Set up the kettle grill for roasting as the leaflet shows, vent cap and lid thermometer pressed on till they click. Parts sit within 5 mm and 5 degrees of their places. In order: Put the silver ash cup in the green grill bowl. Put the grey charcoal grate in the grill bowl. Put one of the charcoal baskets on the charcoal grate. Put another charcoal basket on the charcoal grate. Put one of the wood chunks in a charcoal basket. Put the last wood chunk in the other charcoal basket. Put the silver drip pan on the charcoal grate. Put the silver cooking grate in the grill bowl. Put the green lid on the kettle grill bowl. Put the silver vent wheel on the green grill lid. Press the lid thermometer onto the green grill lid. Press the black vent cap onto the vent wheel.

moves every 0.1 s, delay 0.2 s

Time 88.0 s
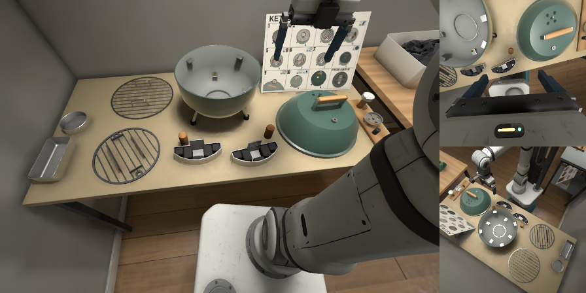C557 R551566359500600499600500494110e541512267

hold
R500498500
R500493500e500494500
R500487500e500486500
R500481500e500480500
R500477500e500479500
R500474500e500479500
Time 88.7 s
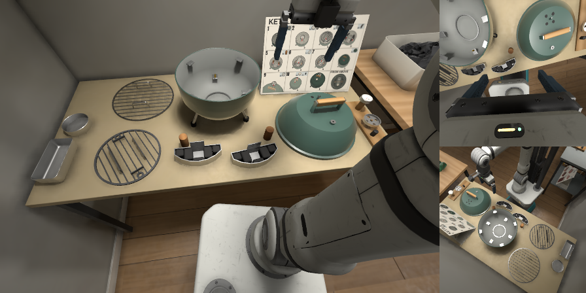C557 R551566359500600499600500494110e541513267

R500476500e500479500
R500478500e500479500
R500479500e500479500
R500479500e500479500
R500479500e500479500
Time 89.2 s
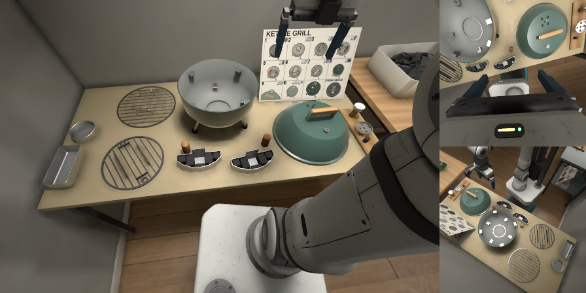C557 R551564359500600500600500494110e541513268

R500480500e500479500
R500480500e500479500
R500479499e500479500
R500479500e500479500
R500480500e500479500
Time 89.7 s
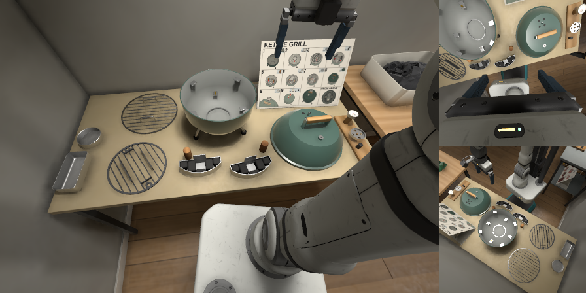C557 R551565360500600499600500494110e541513268

R500480500e500479500
R500482500e500479499
R500487500e500481499
R500494500
R500498500
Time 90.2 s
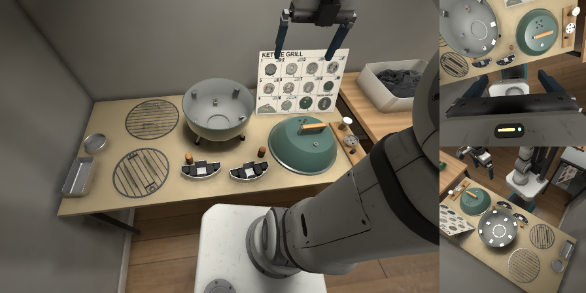C557 R551566359500600499600500494110e541513268

hold
hold
hold
R490505501500500501460
R478512502500500501460
R465518503500500501460
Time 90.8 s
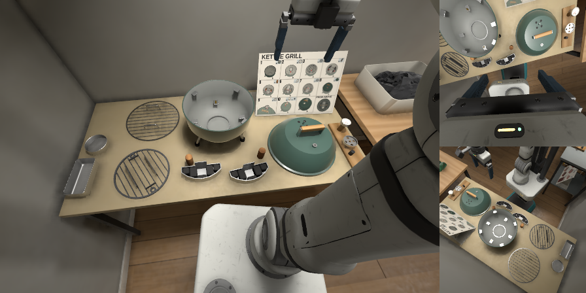C557 R551566359500600499600500494110e541512267

R457523504500500502460
R453526504500500503460
R452526504501500503460
R451525504501500503460
R451526504500500504463
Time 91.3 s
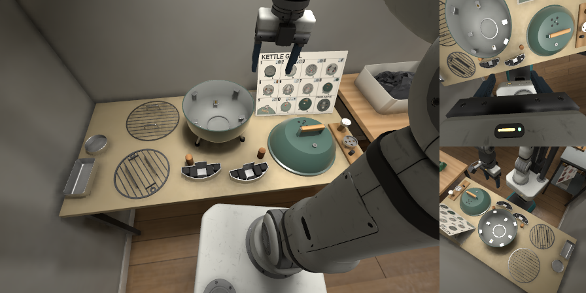C557 R532577361497600499600503494072e541512269

R452526504500500504500
R452526504500500503500
R451526504501500503500
R451527505501500503500
R452526504500500503500
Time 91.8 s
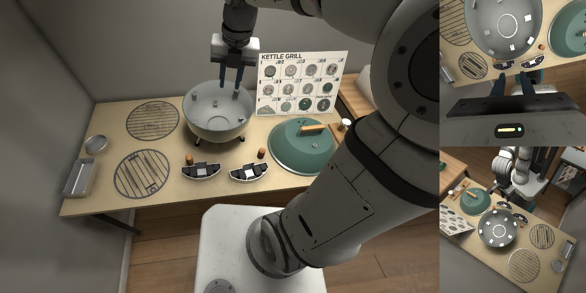C557 R506591363492600500600508494027e538512277

R452526504500500504500
R452526504
R452526504501500503500
R451526505501500504500
R452526505500500504500
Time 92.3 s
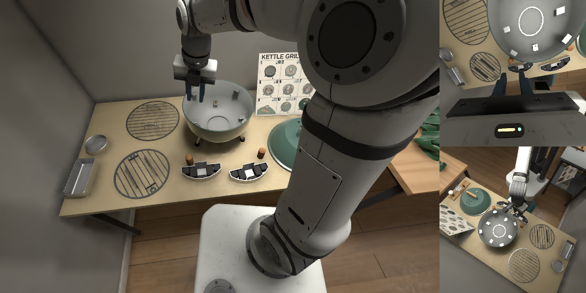C557 R480605365488599500599512494026e529515289

R452526505500500503500
R452526504500500503500
R451526504501500503500
R451526505501500503500
R452526505500500503500
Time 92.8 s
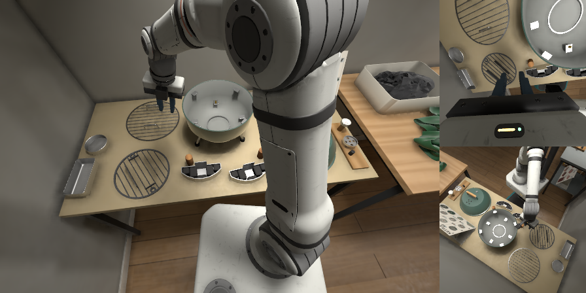C557 R454620367483599500598517494026e515521301

R452526505500500503500
R452526505501500504500
R452527504
R452526504500500503500
R451526505500500503500
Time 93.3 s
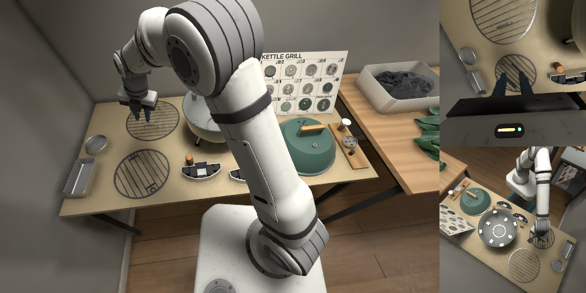C557 R427634369479598501597521494026e498533311

R452526505501500504500
R452527505
R452526505501500503500
R451526505500500504500
R452526505500500504500
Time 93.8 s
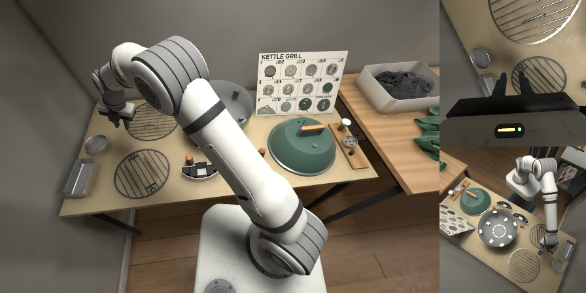C557 R401648372474597502596526494026e481550318

R453527505501500504500
R455529505501500504500
R460530504
R472527503
R485520502
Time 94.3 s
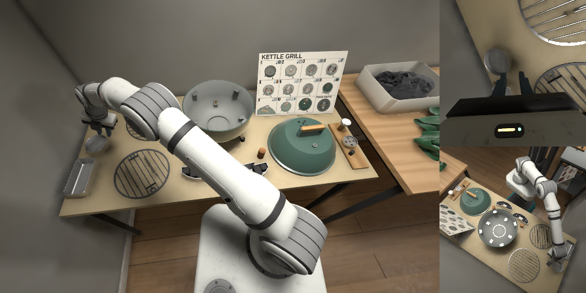C557 R376663374469595502595531494026e465575322

R494510501
R498503501
hold
hold
hold
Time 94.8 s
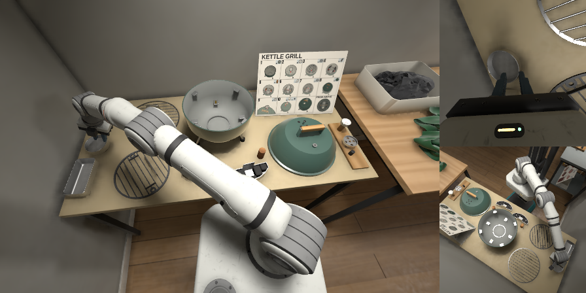C557 R367672374468595502595532494026e460591323

hold
R501509500
R501518501
R501524501
R501525500
R501521500
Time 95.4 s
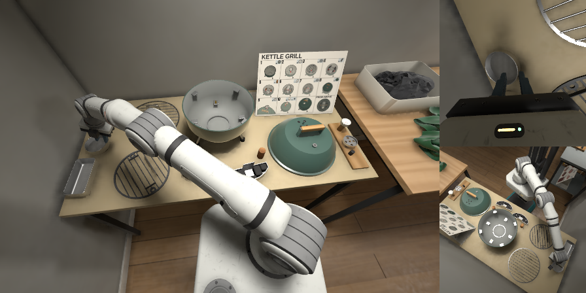C557 R368676375468595502595532494026e460593324

R500516500
R500508500
hold
hold
hold
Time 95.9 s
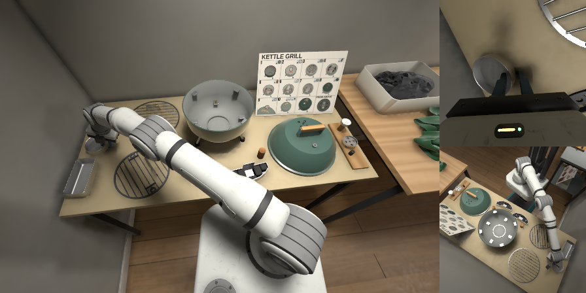C557 R368685375468595502595532494026e459599324

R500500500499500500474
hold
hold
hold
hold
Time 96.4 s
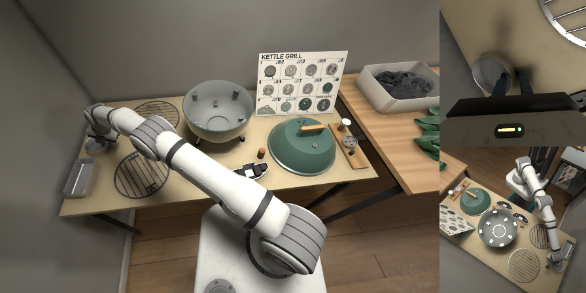C557 R368686375468595501595532494024e459599325

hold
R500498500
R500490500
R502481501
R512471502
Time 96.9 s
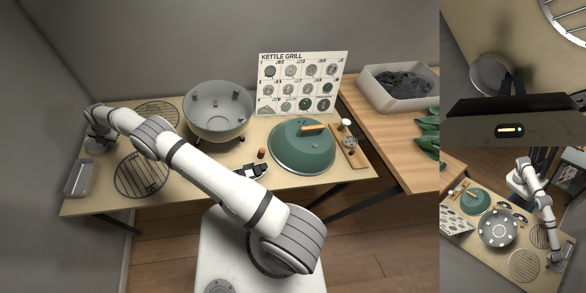C557 R368685375468595501595532494009e459599325

R524464504
R536462506500499498500
R544467507500498496500
R547472508500498496500
R549474508500498496500
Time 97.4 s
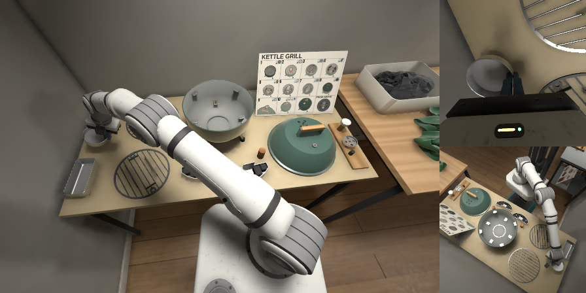C557 R377670376469595501595531495002e465580325

R550474508500498496500
R550474508500498496500
R550474508500498496500
R549474508500498496500
R549474508500498496500
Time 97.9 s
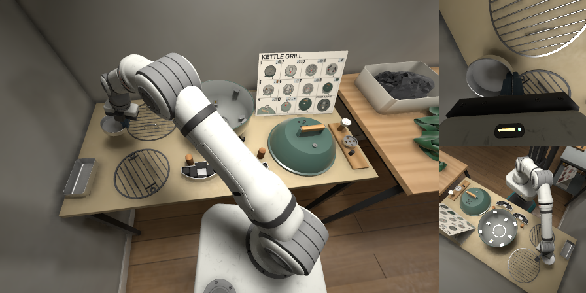C557 R404655381475597501597525498002e480557324

R549475509500498496500
R550475509500498496500
R550475509500498496500
R550475509500498496500
R551477509500498495500
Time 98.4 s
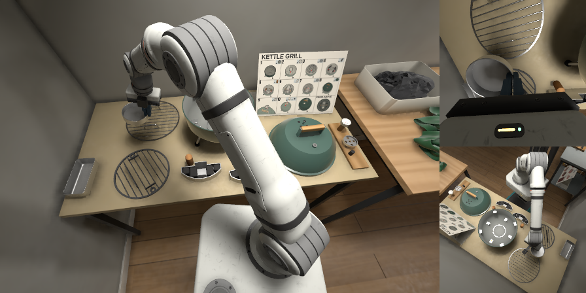C557 R430642385481598500598519502002e495541322

R552480509500498495500
R553484509500498496500
R554488509500498496500
R554491510500498496500
R555495510500498496500
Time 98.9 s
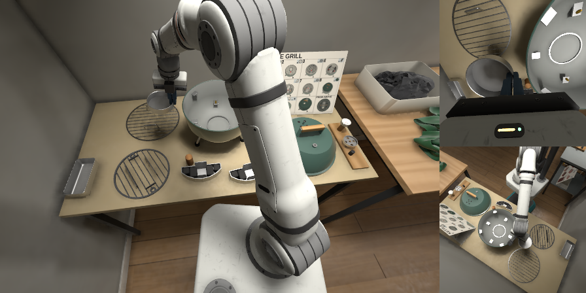C557 R458630390488599500599512506002e510532319

R555499510500498496500
R555505510500497496500
R554512509500497496500
R549521508501498496500
R544529508501499497500
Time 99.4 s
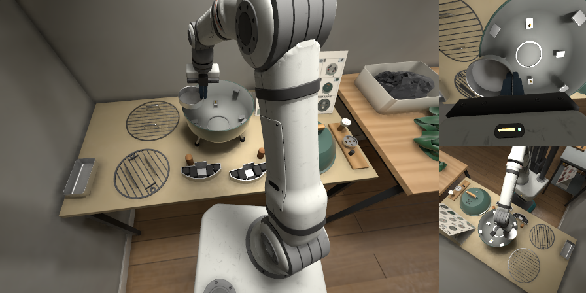C557 R488629395495600500599505510002e522528319

R535538506500499498500
R527543505500499498500
R516536503
R507524501
R502511500
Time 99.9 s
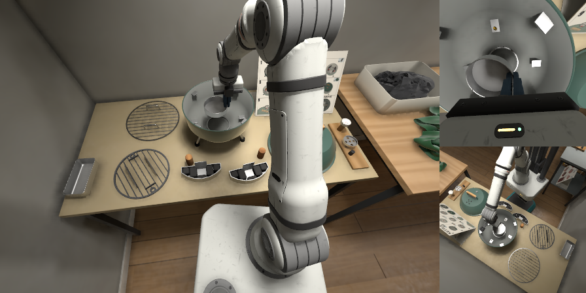C557 R510646399500600500599500513002e527532326

hold
hold
R500499499
R500500499
R499504498499500500500
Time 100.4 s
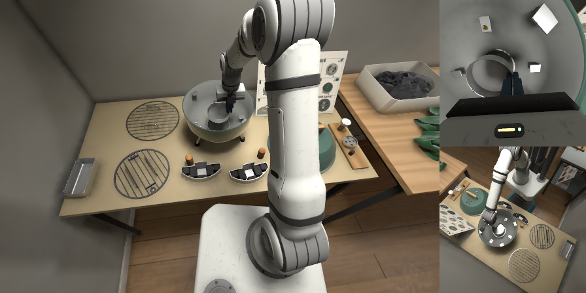C557 R512653399500600500599500513002e528534330

R499510497497500500500
R499519498
R500525500
R500525500
R500521500
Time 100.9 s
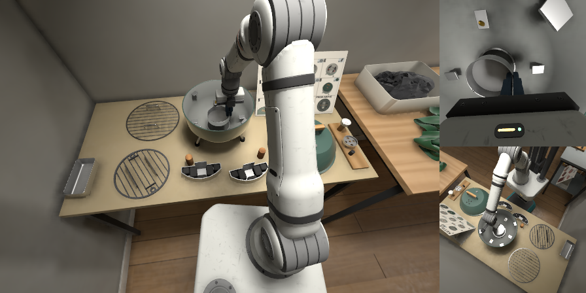C557 R512659398500600498599500513002e527537332

R500516499
R500512499
R500509500
R500508500
R500505500
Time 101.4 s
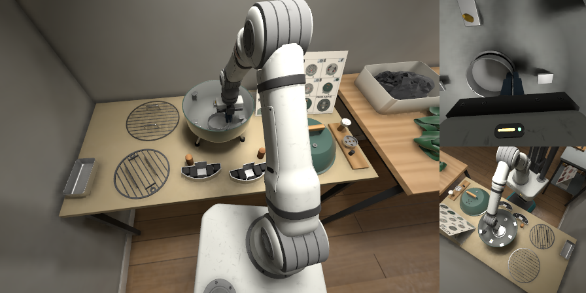C557 R512669398500600498599500513002e526542338

hold
hold
R500501500500500500511
hold
hold
hold
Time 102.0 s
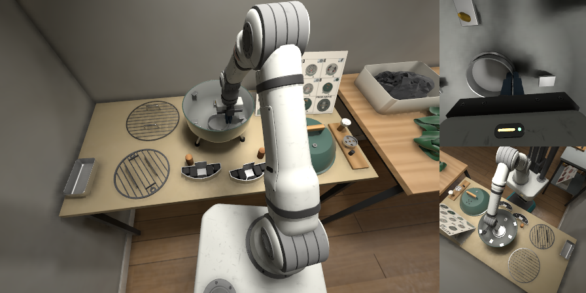C557 R512671399500600498599500513003e526543339

R500499499
hold
hold
hold
R500488500500500500540
R500475500500500500540
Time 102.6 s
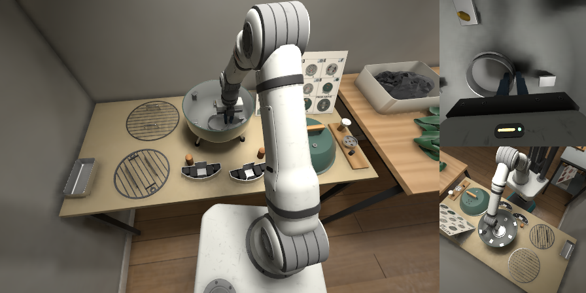C557 R512671398500600498599500513013e526543339

R500461500500500500540
R500452500500500500540
R500448500500500500540
R499447500500500500540
R496448498499500500540
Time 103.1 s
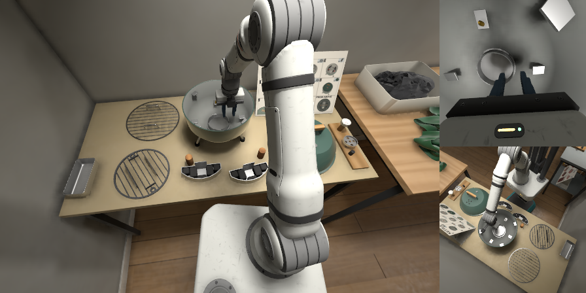C557 R512655398500600498599500513037e527536331

R491451494499500500540
R481459488500497500540
R470470482500495500533
R461483477500493500500
R456493475500492500500
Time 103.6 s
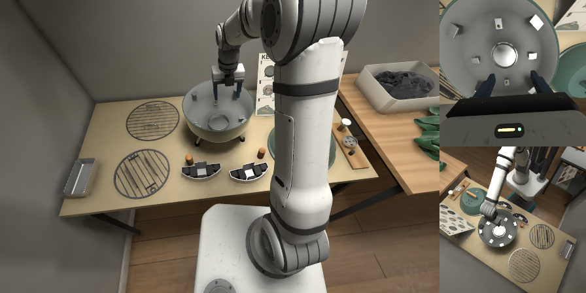C557 R507629396500600498599500515082e528526318

R455499473500492500500
R455500473500493501500
R454500473500493501500
R454500473500493500500
R454500473500492500500
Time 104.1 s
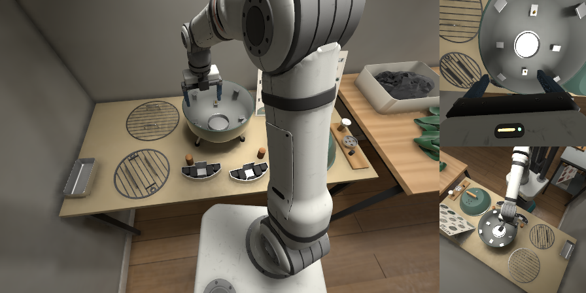C557 R484624382500600498596500528106e521523309

R455501473500492501500
R455504473500492501500
R455507473500492501500
R457514474500493500500
R459520475500494500500
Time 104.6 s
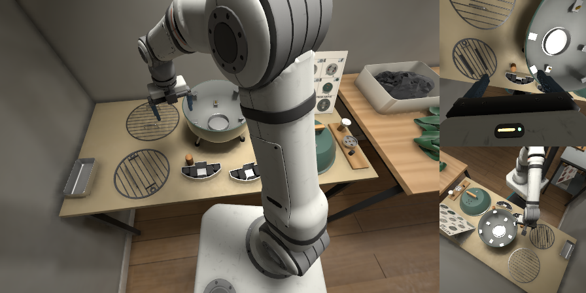C557 R459625367501600499591500542106e511524304

R461526477500494501500
R464531479500495501500
R467535480500495501500
R469538482500495501500
R470540482500495501500
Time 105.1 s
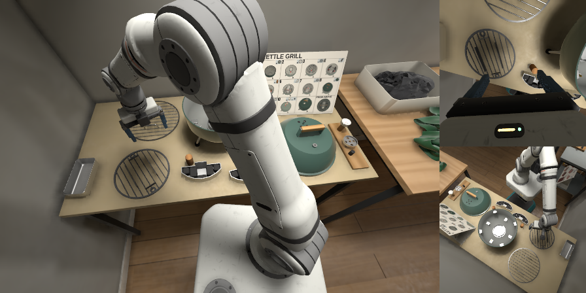C557 R437637354501600500585500552106e498529304

R471540483500495501500
R473540484500495501500
R476539485500496500500
R484532490
R492522495501499501500
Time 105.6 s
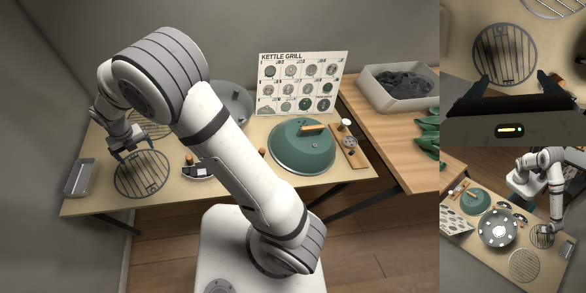C557 R421658344500600500580500560106e482541306

R498510498
hold
R500500500
hold
R500502500
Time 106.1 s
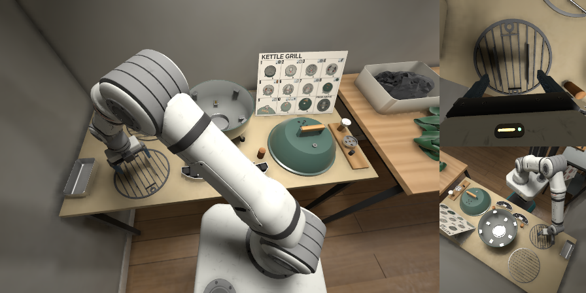C557 R416669341500600501578500562106e476547307

R500512500
R500522500499500500500
R500529500
R501531500
R500527500
R500521500
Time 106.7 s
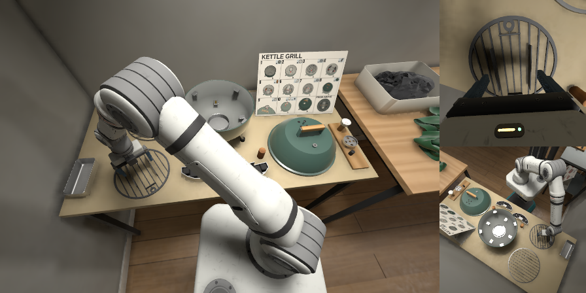C557 R416677341500600500578500562106e472552309

R500511499
hold
hold
hold
R500500500500501499476
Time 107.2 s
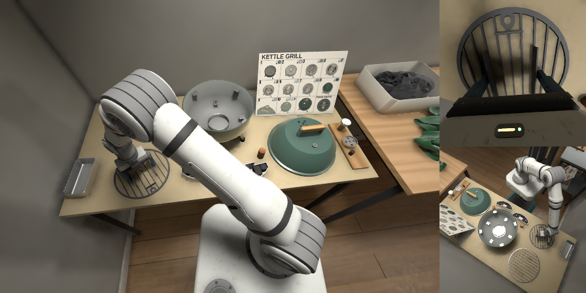C557 R416686341500600500578500562106e469557311

hold
R500500500500500500500
hold
hold
hold
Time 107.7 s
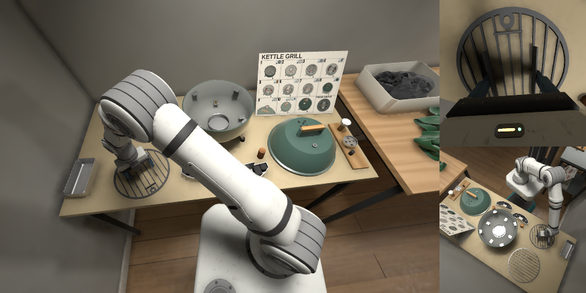C557 R416686341501600500579500561092e469558311

R500498500
R500491500
R500480501
R501464501
R503451501
R506444503
R509444506500501500500
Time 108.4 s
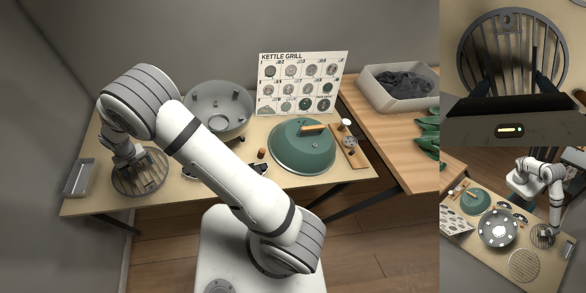C557 R417679341500600500579500562092e472553309

R513445509500503500500
R516446511500504500500
R519448513500504500500
R522450515500504500500
R526453518500504500500
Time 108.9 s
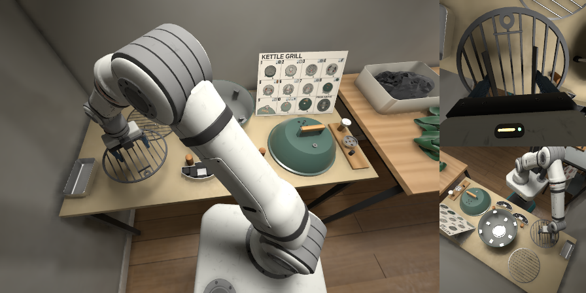C557 R422649345500600500581500559092e486537304

R531457520500504500500
R536466524500506500500
R541475527500508500500
R544485530500509500500
R546492531501509500500
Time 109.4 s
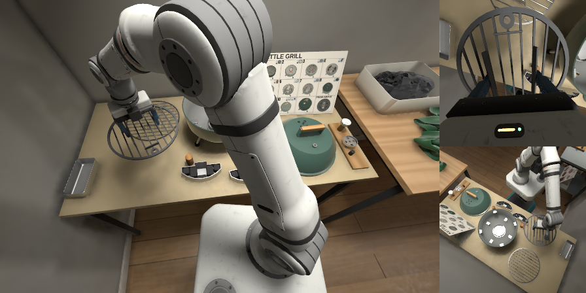C557 R438626355500600499586501552092e502527302

R547496531501509499500
R547497530500509499500
R546498531500509500500
R547499531501509500500
R547499531501508500500
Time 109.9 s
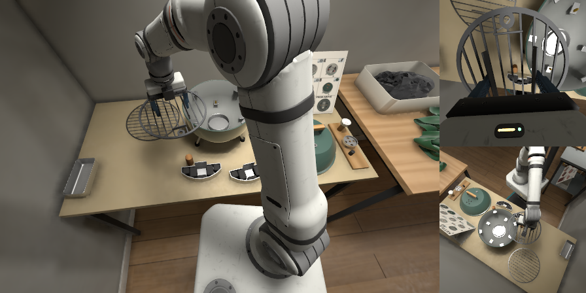C557 R462622372500600499593500536092e513523305

R546499530500508500500
R545503530500511499500
R544508529501512499500
R536520524501507500500
R527530518500502500500
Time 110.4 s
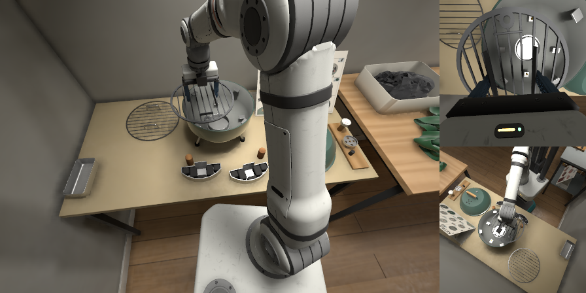C557 R487623389499600500598501519092e522524312

R515531510
R505523503
R500511499
hold
hold
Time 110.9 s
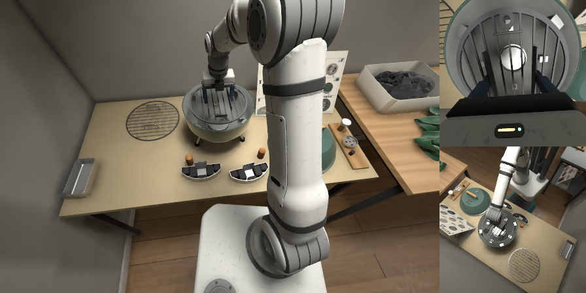C557 R500637397500600500599500513092e524529321

hold
hold
R500505500
R500514500499501500500
R500525500
R500532500
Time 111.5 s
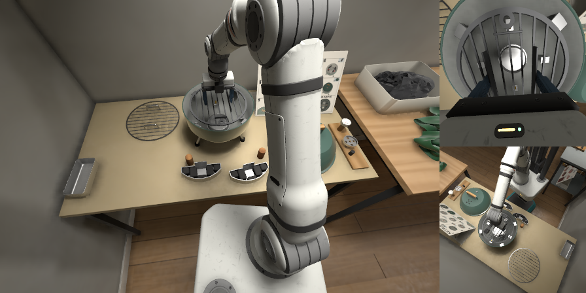C557 R500639397500600500599500513092e524530322

R501533499
R500530499
R500522499
R500514499
R500509499
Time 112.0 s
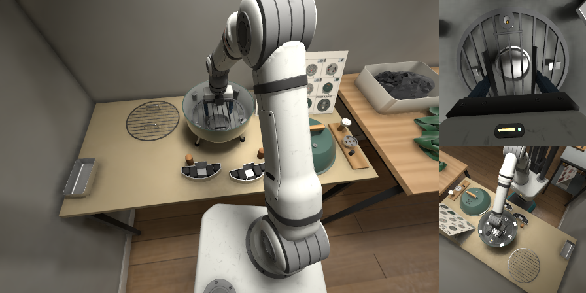C557 R500655397500600499599500512092e522536330

R500508500
R500504500
hold
R500500500500500500500
hold
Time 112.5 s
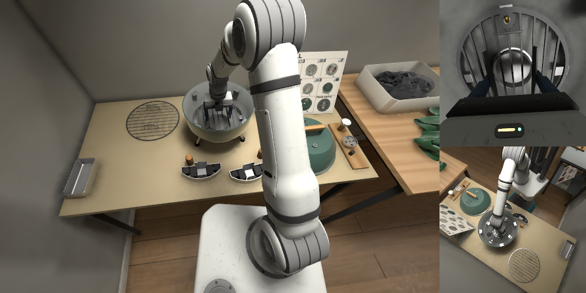C557 R500661397500600499599500512092e521539333

R500501500500500500511
hold
hold
hold
R500498499
